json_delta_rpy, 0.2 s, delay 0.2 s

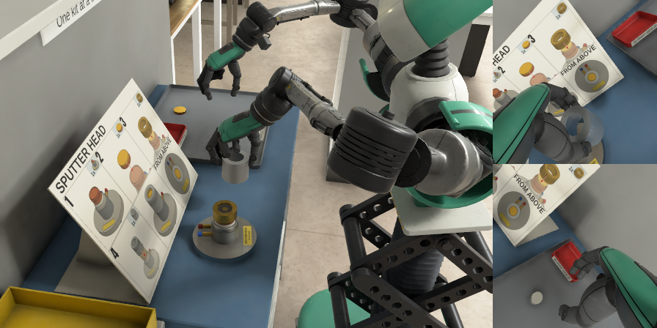R 494 -249 1012, 0 0 -100, 96 26 0, 50, tips 15 14 124, 23 79 125, 6 79 125, -10 40 66, -22 39 60. L 443 52 1008, -1 1 -100, -99 15 1, 52, tips 15 -13 125, 24 -80 126, 6 -80 125, -10 -43 56, -22 -42 51. Base. Camera 417 956 1643, 0 -81 -58, -100 -3 3

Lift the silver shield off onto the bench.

{"left": {"position": {"x": -2.2, "y": -15.4, "z": -31.7}, "rotation": {"roll": -0.3, "pitch": 0.0, "yaw": -16.6}, "grip": 0.38}}
